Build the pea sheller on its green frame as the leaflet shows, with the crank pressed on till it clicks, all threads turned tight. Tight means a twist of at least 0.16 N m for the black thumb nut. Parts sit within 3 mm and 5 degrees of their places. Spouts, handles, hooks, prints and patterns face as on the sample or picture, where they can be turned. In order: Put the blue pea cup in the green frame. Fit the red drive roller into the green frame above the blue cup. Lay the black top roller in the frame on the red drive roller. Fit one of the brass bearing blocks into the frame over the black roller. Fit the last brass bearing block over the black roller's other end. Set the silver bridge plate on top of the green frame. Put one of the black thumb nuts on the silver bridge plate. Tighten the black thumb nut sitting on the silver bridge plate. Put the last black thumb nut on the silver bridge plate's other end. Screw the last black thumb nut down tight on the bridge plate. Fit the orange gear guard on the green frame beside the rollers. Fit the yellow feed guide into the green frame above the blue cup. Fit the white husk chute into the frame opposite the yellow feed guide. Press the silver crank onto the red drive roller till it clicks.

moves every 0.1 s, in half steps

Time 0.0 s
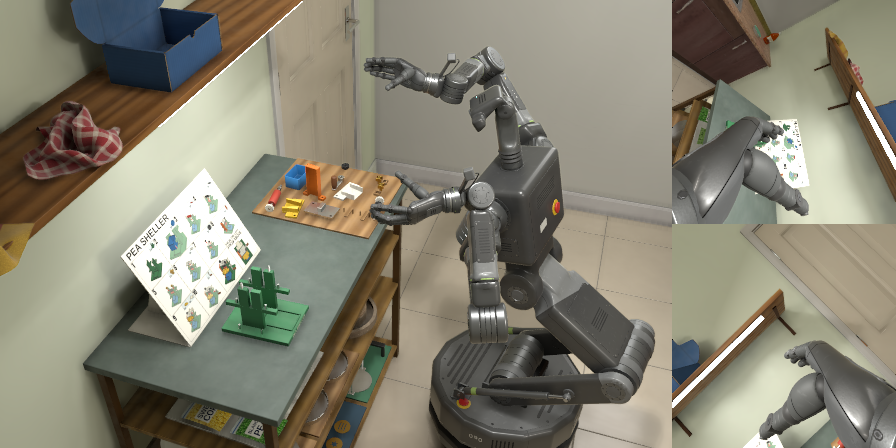C537 R520729735412494453456472586096t515488623i521606624m504606625r487607622l472604602e608756803 L521754625416483551554470579096t515512623i521394624m504394625r487393622l472396602e579816573

R501498503 L501498503
hold
Li501500500r500511501l500502501
Li502500500m501500500r500542494l502524507
Li502500500m502500500r502563467l506554496
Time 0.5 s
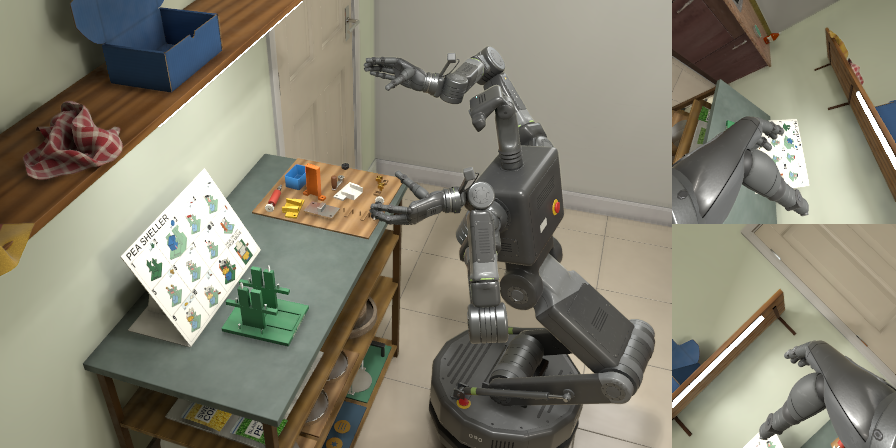C537 R520729735412494453456472586096t515488623i521606624m504606625r487607622l472604602e608756803 L521754625416483551554470579096t515512623i522395624m504394625r487410622l472403606e579816573

Lr503550448l507561468
Ll505538455
Ll501511465
Ll500500486
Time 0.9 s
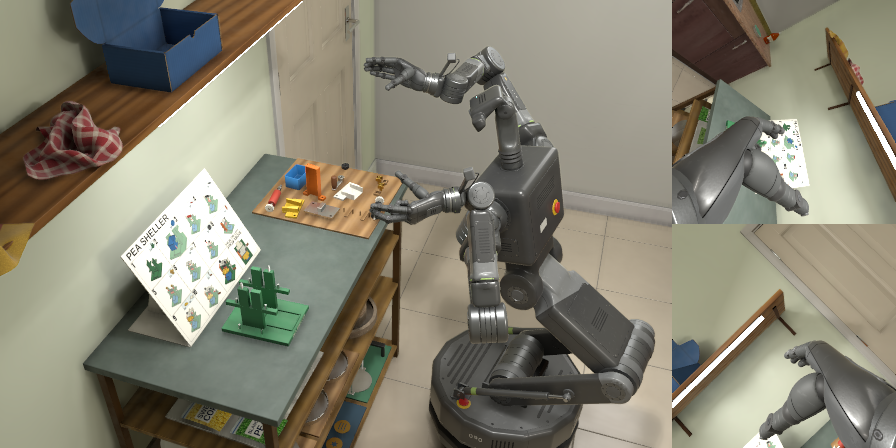C537 R520729735412494453456472586096t515488623i521606624m504606625r487607622l472604602e608756803 L521754625416483551554470579096t515512623i523394624m506394625r490460571l478462564e579816573

Lr500500498l501500496
Lr500499496l501499497e482502502
Ll500499497e454508504
Lr500500498e435504510
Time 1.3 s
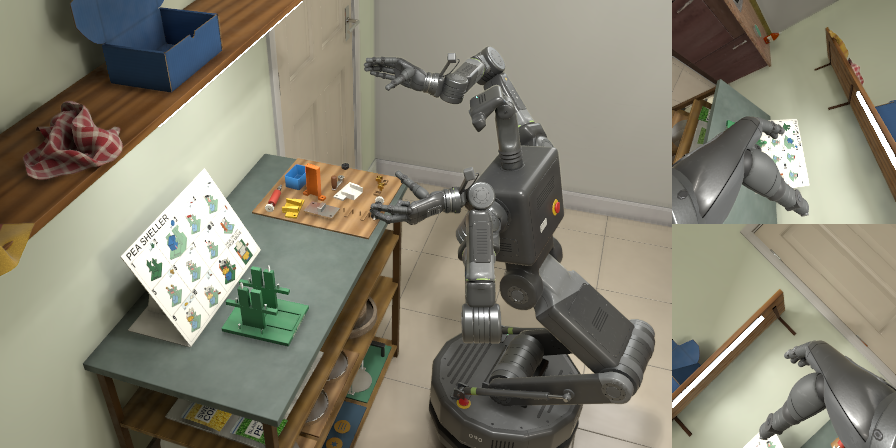C537 R520729735412494453456472586096t515488623i521606624m504606625r487607622l472604602e608756803 L521754625416483551554470579096t515512623i523394624m506394625r490460567l479461560e575816574

Lr500500499e431504511
Le435500512
Le441498512
Re498502499 Le449500514
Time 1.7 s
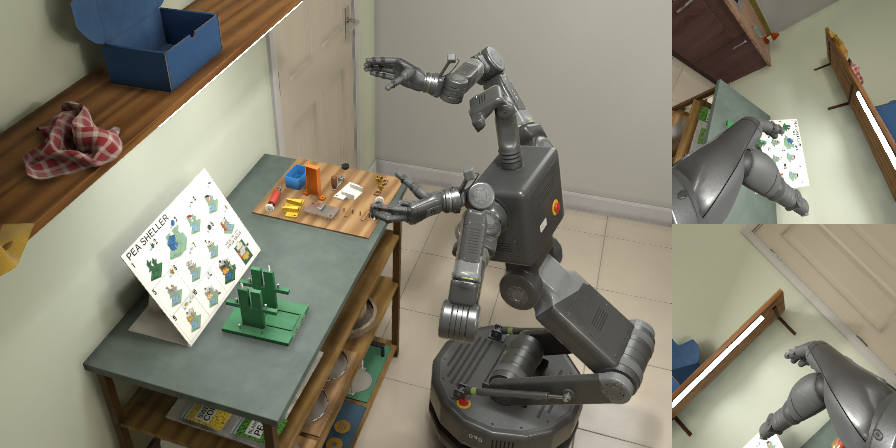C537 R520729735412494453456472586096t515488623i521606624m504606625r487607622l472604602e608756803 L521754625416483551554470579096t515512623i523394624m506394625r490460566l479461560e562817576

Le452498518
Lt500498500i500505501m500502500e459496516
L506490502t500493501i500510501m500507500
L512478502t500488501i501514501m500512500e478474503
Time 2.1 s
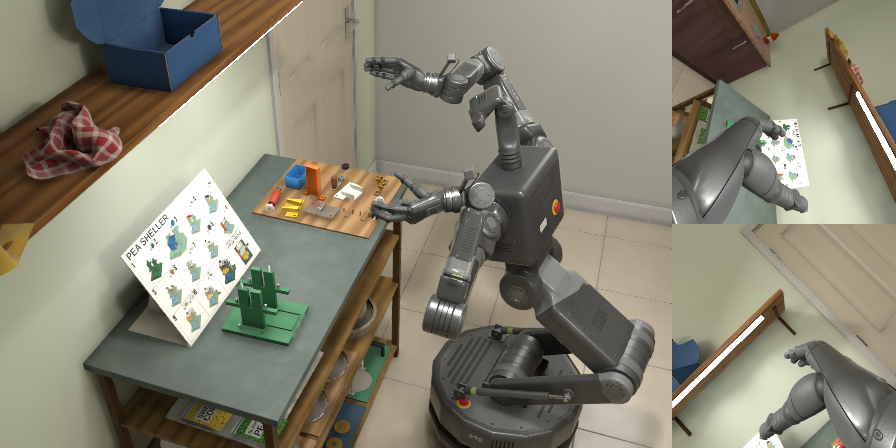C537 R520729735412494453456472586096t515488623i521606624m504606625r487607622l472604602e608756803 L521754625416483551554470579096t515509623i523400625m506397625r490460566l479461560e554816579

L509468510499504497500t500486501i501511500m500512500e477462507
Re500498500 L503464522495510496500t500490500i500504500m500511500e477456507
L496464530493514496500t500496500i500503500m500505500e480458510
L487466540488524492500t500496500i500503500e474464514
